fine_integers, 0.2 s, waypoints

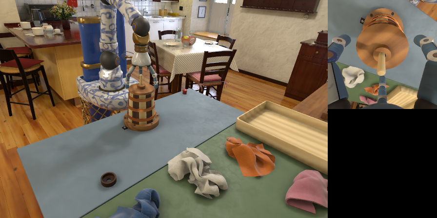R 399 -14 219, 0 -2 -100, 3 100 -2, 133, tips 0 -75 146, 64 37 146, -65 37 147. Base. Camera 1168 -542 598, -65 58 -49, 64 76 4
39862,-1409,21859,548,31365,-246,13339,0,-7502,14625,6428,3741,14609,-6479,3714,14678,0,0,0

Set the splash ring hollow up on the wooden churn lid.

39866,-1405,22937,544,31420,-458,13054,0,-7202,14725,6128,3541,14709,-6469,3712,14686,0,-76,-2
